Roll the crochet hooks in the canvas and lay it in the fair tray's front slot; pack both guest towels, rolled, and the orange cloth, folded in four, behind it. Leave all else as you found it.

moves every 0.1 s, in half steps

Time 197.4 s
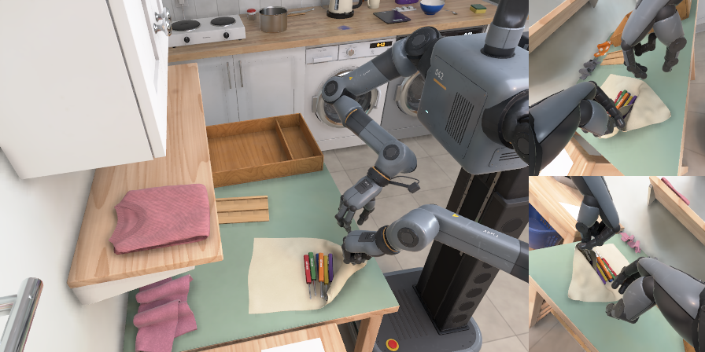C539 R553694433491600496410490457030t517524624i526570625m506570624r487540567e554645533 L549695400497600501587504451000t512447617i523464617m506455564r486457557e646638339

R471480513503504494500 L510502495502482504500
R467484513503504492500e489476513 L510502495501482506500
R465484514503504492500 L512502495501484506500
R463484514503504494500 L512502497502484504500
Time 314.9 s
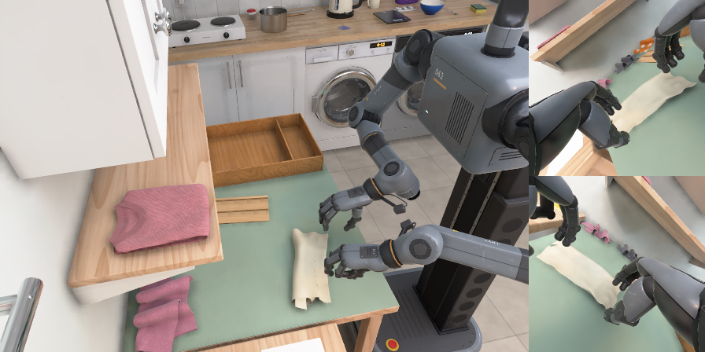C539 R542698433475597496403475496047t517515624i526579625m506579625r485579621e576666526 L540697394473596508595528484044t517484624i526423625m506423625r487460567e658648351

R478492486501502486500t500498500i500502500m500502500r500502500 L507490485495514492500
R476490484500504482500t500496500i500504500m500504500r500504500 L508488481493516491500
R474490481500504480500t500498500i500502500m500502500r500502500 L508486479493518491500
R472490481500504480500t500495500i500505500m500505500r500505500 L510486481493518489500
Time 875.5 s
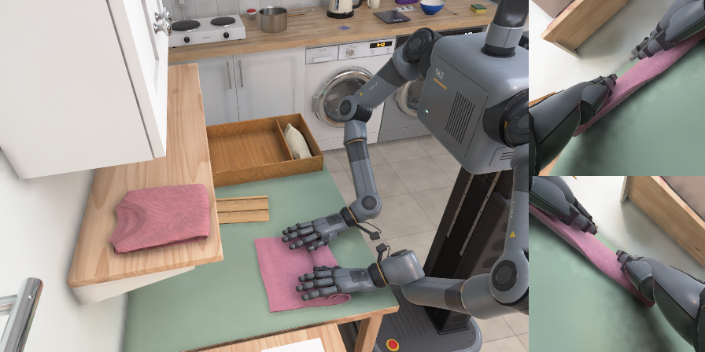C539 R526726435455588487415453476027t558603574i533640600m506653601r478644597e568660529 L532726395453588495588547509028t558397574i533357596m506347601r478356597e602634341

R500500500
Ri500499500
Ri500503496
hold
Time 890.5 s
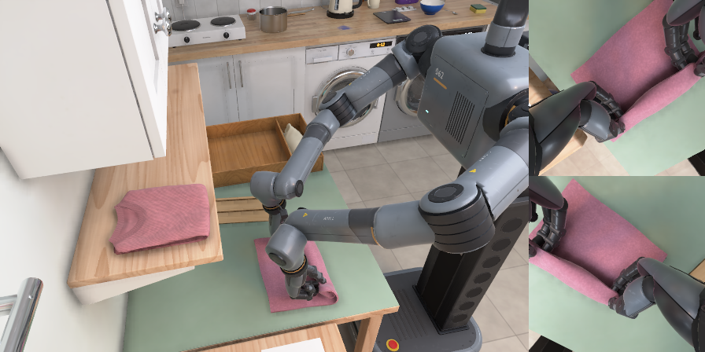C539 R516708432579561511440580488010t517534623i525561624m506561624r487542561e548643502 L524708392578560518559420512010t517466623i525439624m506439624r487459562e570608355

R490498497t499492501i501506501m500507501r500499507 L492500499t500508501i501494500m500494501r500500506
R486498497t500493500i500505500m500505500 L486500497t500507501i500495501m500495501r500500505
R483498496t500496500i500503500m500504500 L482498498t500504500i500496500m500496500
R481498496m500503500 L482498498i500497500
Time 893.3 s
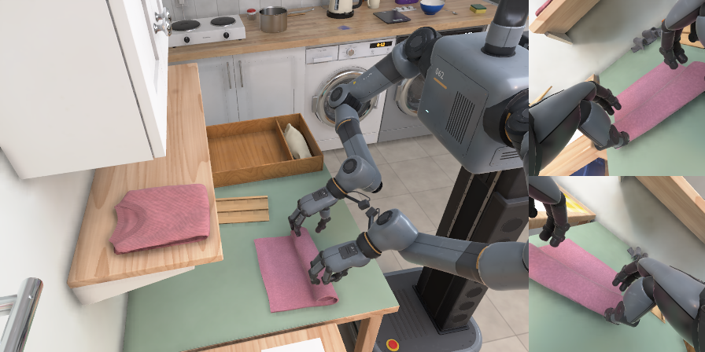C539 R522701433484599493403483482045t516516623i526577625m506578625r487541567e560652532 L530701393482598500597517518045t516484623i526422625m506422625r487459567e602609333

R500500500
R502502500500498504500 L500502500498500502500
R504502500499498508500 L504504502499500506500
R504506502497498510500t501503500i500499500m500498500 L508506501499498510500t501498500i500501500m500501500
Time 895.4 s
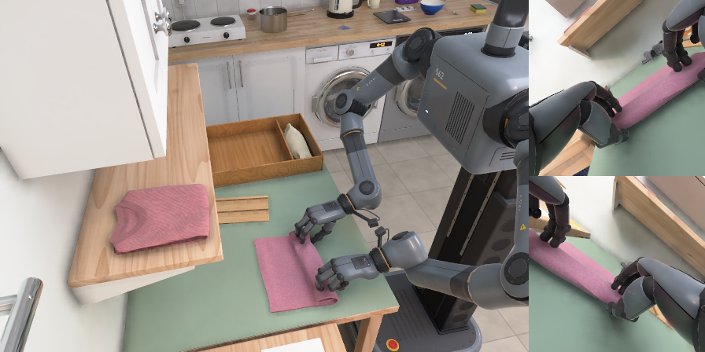C539 R522711433454588485415452479025t517527623i525569625m506568624r487541562e565656532 L532711394453588493586547518033t517478623i526428625m506428624r487460567e601625337

R500500500497500510500t500498500i500501500m500501501r500499502 L500500500497500512500t500493499i500503500m500503500r500500498e494508505
R500502500495500515500t500497501r500499504 L502500500496500517500t500499500i500501500m500500501r500500499
R500502500496500517500t500497500r500500504 L500498502496500519500t500496500i500502500m500502500
R500500500496500519500t500499500i500499500m500499500 L502500500496500517500t500492498i500505499m500505498r500500498
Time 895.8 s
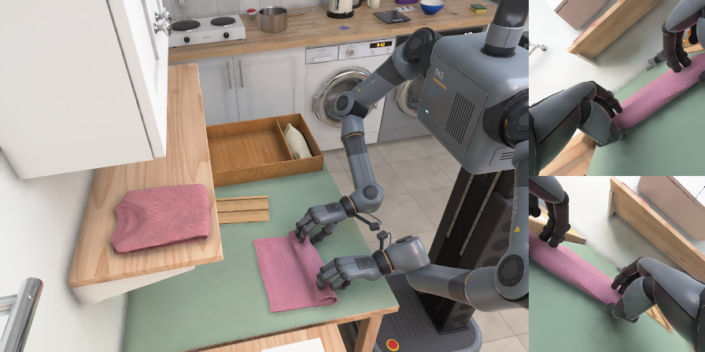C539 R522711433445582483421442480028t517524624i526569625m506569625r487540566e565657531 L532711394443581491580558517027t517474623i526431625m506430625r487460566e601628338

R502500500496500519500r500500501 L500500500498500518500t501488497i499507499m500507498r500500497
R502502500496500517500t500503500i500498500 L500502500496500519500t501490498
R500502500496500517500t500508499i500496499m500497499r500500498e499502488 L500502502496500519500i500504499m500504499r500500497
R500502500496500519500t501512497i500494498m500495498r500500497 L502502500496500517500t500495499i500504499m500503500r500500497
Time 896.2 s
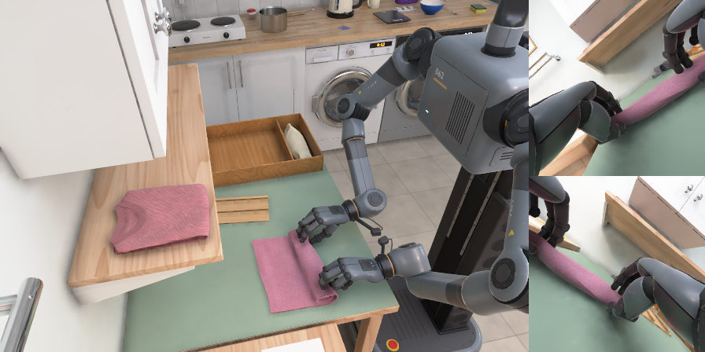C539 R522711433434573481429431482020t517529623i525566624m506567624r487540566e566658530 L531711394432573489571569515013t518465622i525436624m506436623r487460562e601633340

R500502500496500519500t501512497i500494498m500494498r500500497 L502502500496500517500t500496499
R502502502497500512500t501507498i500496499r500500497 L502502500497500514500t500499500i500502500m500501501r500500497
R502500500499500506500t500503500i500498500m500499500r500500497 Lt500501500i500501500
Rt500500501r500500497 Lt500501501m500499501r500499499
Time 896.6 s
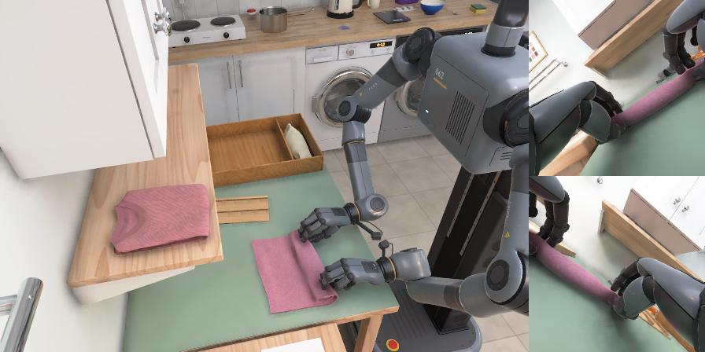C539 R522711433428567479435426484009t518537621i525563623m506562623r487540562e567659528 L532711394427567488565574514014t517467622i525436624m506437624r487460559e601636342

Rt499497501r500500497 Lt500501500i500501500
Rt500502500i500497500m500498500 Lt500497500i500502500m500501500r500499502
Rt500506498i500496499m500496499r500501498 Lt500492498i500505499m500504498r500499500
Rt500507498i500496499r500501498 Lt501490497m500505498r500499499
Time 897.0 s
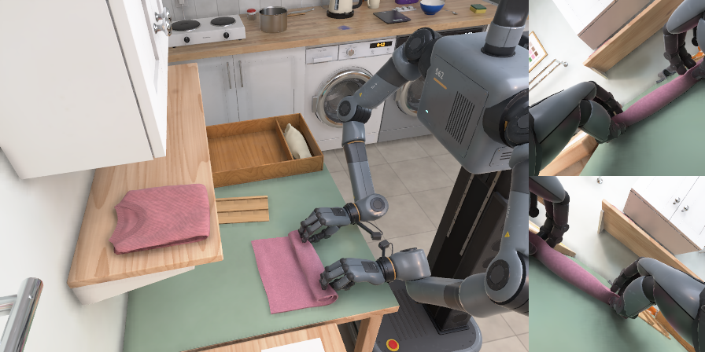C539 R522711433429567479435426484005t517539621i525560623m506560623r487541558e567659528 L531711394427567488566574514011t517465622i525438624m506439623r487458559e601636342

Rt500506498i500496499m500497499 Li500505499r500499498
Rr500501498 Lm500503499r500499498
hold
Rm500497500r500501499 Lt501491498i500505499
hold
Rt501505499 Li500506499
Ri500496499 Lm500504499
Rt501506498m500497499 Lt501490497i499507498
Ri500495499
Lm500504499
Rt501506498
Rt501507498
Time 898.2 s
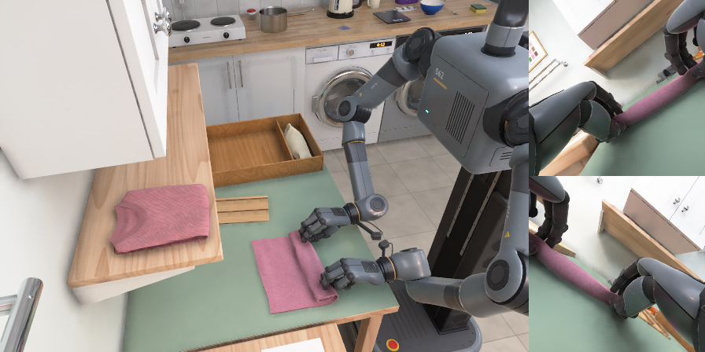C539 R522711433429567479435426484003t517539621i525559624m506558623r486543556e567659528 L531711394427567488566574514009t517465623i525439624m506441623r486457557e601636342

R504500502 L502500500
R510500503500500498500 L508500501500500498500
R519500504500500496500i500495499m500497499 L517498504
R527498505502500496500 L525498505502502496500
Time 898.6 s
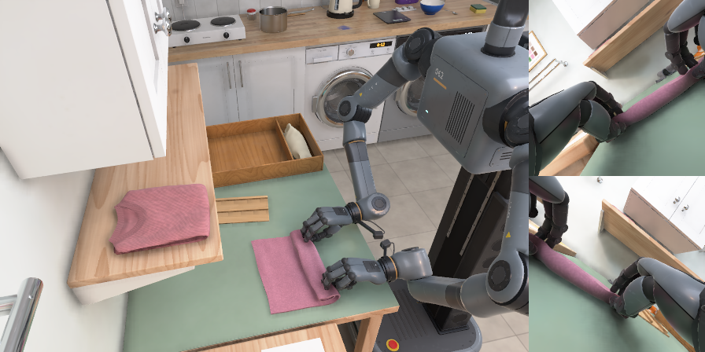C539 R524711434430568479434427484003t517539622i525559624m506558623r486543556e568660529 L533711394427568488566574514009t517465623i525439624m506441623r486457557e601636342

R533498507501500494500 L531498507501502494500e503492494
R539500508501502494500t501508498m500496499 L535500508501500492500
R541500510501502492500 L535498508501500492500
R543498512501502490500i500494498e511502511 L539498508501502492500
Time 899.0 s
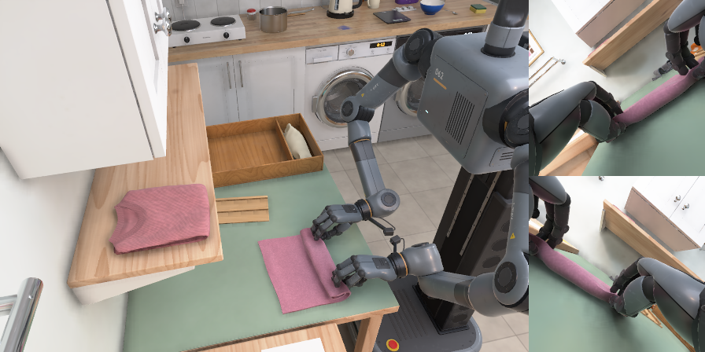C539 R532711435433572481430430484003t517539622i525559624m506557624r486543556e571661531 L541710396431572489570570514009t517465623i525439624m506441623r486457557e603634340

R541496510503502490500t501509497m500496498 L537498508503502490500
R533496507503502490500 L529498507503500490500
R523498506503502488500 L521496504503500488500
R512496503503502486500 L510496503503502486500
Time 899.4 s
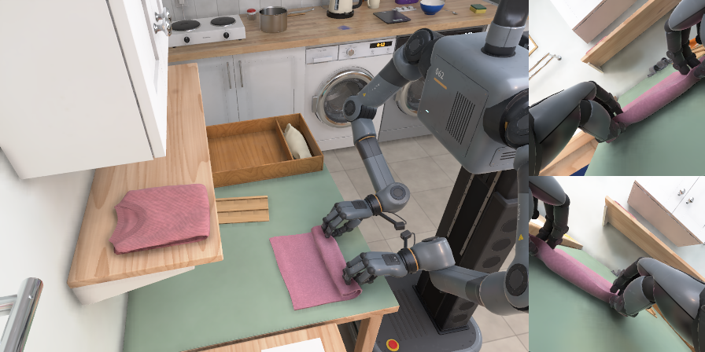C539 R540710437439578483424437484003t517539622i525559624m506557623r486543556e573661533 L547710397437577491576563515009t517465623i525439624m506441623r486457557e606632338

R504494502504502481500 L502492500504502479500t501489496
R496488500505502473500 L496488500505500471500
R492482499507502467500 L492482499507500467500e494450484
R490478497506502465500e484488506 L490478497507500467500
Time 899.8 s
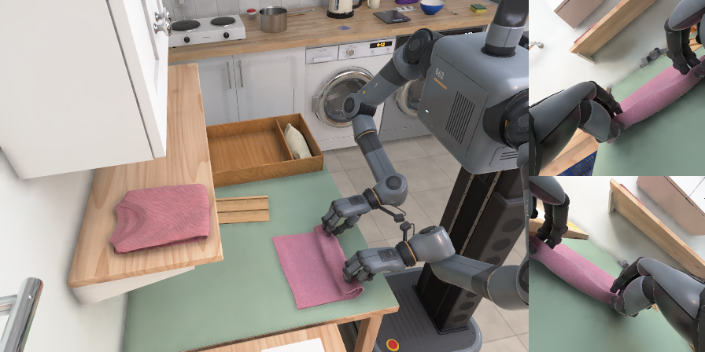C539 R540709437452587486415450483002t517539622i525559624m506557623r486543556e573660536 L548709397451587494585550516008t517465623i525439624m506442623r486457557e606624335

R488478497506502465500 L488478497506500465500
R488478497509502467500 L488480497506500465500
R488482497509500467500 L488482497506500465500t501489497
R486486497506500465500 L486486497506500465500
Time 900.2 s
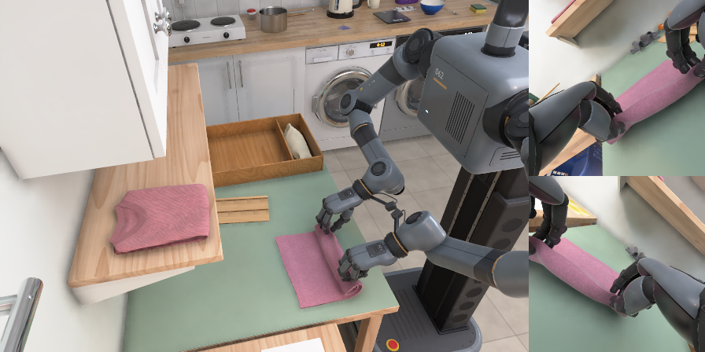C539 R538704437480598492404479481002t517539622i525558624m506557623r486543556e570658536 L546704397478598499596521518008t517465623i525439624m506442623r486457557e606613332

R480490498506502465500e477488490 L482490498506500465500
R476490497506500465500 L477490496506500465500
R473492495506500463500 L473490495506500463500
R473492495506500463500 L473492495508500463500e465458510
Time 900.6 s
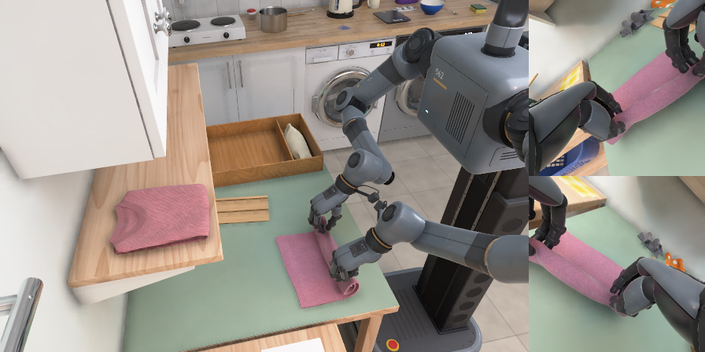C539 R534702436507600497402506481002t517539622i525558624m506556623r486543556e565656533 L542702396505600504598494519007t517465623i525439624m506442623r486457557e602605332

R471494495508500465500 L473494493508500463500i499506499
R471496495508500465500 L473496493506500463500
R473498495506500465500 L473500495506500465500t501489496
R475500495505500467500 L475502495505500467500t501488496i499506498m500503499
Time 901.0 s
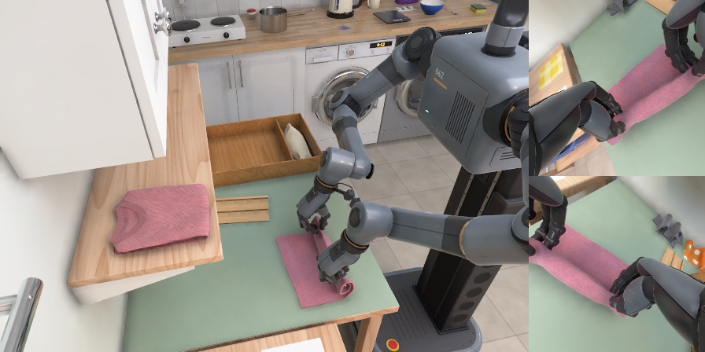C539 R529701435533594503407533482002t517539622i524558624m506556623r486543556e559654527 L537701395531594510593467517007t517465623i525440624m506442623r486457557e593598336

R476502497505500469500 L479502494505500469500
R477504496505500471500 L479504496505500471500
R477506496505500473500 L479506496505498471500
R479508496505500473500 L481508496505498471500m500503500e459498528
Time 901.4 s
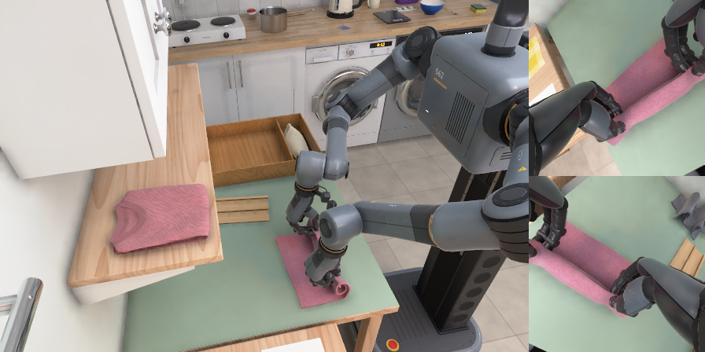C539 R525702434553584506417554484002t517539622i524558624m506556623r486543556e555651520 L532702394552585513583447516006t517465623i525441624m506443622r486457557e584596341

R479512496505500473500 L481512496505500471500e459506530
R480514498505500473500 L479514496505500473500e459514532
R482514498505500475500 L482514498503500476500e463524530
R483512496504500479500e494490479 L486512497504500477500e471526527
